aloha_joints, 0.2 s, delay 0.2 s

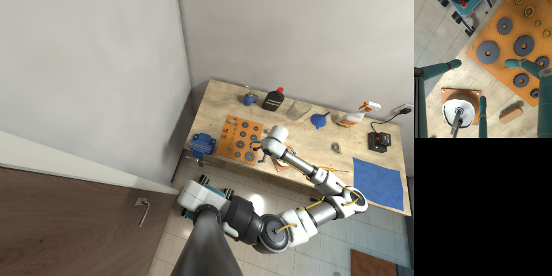R joints 72 50 -84 133 75 -92 63, 427 -143 114, 0 -1 -100, 94 34 0, 99, tips 0 -56 200, 49 28 200, -48 28 200. Torso joints 497. Base. Camera 25 17 1096, 32 17 -93, 46 -89 -1
[1.249, 0.871, -1.474, 2.325, 1.307, -1.612, 1.095, 0.57, 0.000, -0.056, 0.200, 0.049, 0.028, 0.200, -0.048, 0.028, 0.200, 0.497, 0.000, 0.000, 0.000]

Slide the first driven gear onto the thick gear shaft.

[1.127, 0.792, -1.571, 2.280, 1.126, -1.538, 1.057, 0.57, 0.000, -0.056, 0.200, 0.049, 0.028, 0.199, -0.049, 0.028, 0.200, 0.497, 0.000, 0.000, 0.000]
